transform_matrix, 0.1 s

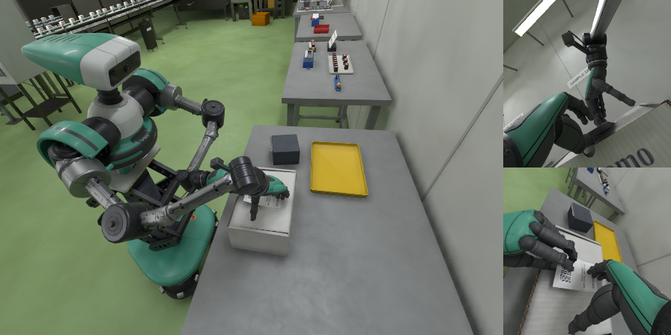R 638 -196 134, -4 -8 -100, 41 91 -9, 96, tips 15 -9 124, 21 102 125, 4 102 125, -13 103 122, -28 102 104. L 580 -150 143, 91 0 -42, -42 0 -91, 20, tips 15 -27 124, 24 -62 125, 6 -62 125, -10 -41 63, -21 -39 58. Base. Camera 737 -613 684, -21 70 -68, 97 22 -8
right matrix: -0.913 0.407 -0.042 0.638 0.409 0.909 -0.081 -0.196 0.006 -0.091 -0.996 0.134; gripper: 0.096; thumb: 0.015 -0.009 0.124; index: 0.021 0.102 0.125; middle: 0.004 0.102 0.125; ring: -0.013 0.103 0.122; little: -0.028 0.102 0.104
left matrix: 0.000 -0.416 0.909 0.580 -1.000 -0.001 0.000 -0.150 0.001 -0.909 -0.416 0.143; gripper: 0.020; thumb: 0.015 -0.027 0.124; index: 0.024 -0.062 0.125; middle: 0.006 -0.062 0.125; ring: -0.010 -0.041 0.063; little: -0.021 -0.039 0.058
base: 0.000 0.000 0.000

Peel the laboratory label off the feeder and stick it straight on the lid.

right matrix: -0.913 0.405 -0.055 0.639 0.409 0.908 -0.093 -0.197 0.012 -0.107 -0.994 0.129; gripper: 0.095; thumb: 0.015 -0.008 0.124; index: 0.021 0.103 0.125; middle: 0.003 0.108 0.125; ring: -0.013 0.103 0.121
left matrix: -0.001 -0.418 0.908 0.575 -1.000 -0.001 -0.002 -0.151 0.002 -0.908 -0.418 0.143; gripper: 0.017; thumb: 0.015 -0.030 0.123; ring: -0.010 -0.041 0.065; little: -0.021 -0.038 0.059
